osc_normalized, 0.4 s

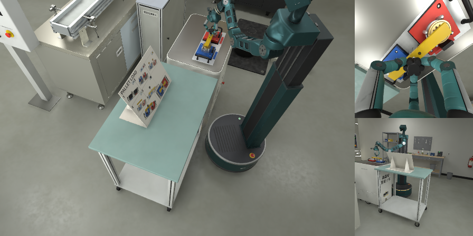R 247 -530 1003, 0 -1 -100, -97 24 0, 34, tips 0 -25 152, 22 13 152, -22 13 151. Base. Camera 781 945 2128, -12 -54 -83, -99 15 5

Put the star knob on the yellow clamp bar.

[0.002, -0.002, -0.052, 0.000, 0.000, 0.000, 0.74, 0.000, 0.000, 0.000, 0.000, 0.000, 0.000, 0.000, 0.000, 0.000, 0.000, 0.000, 0.000]
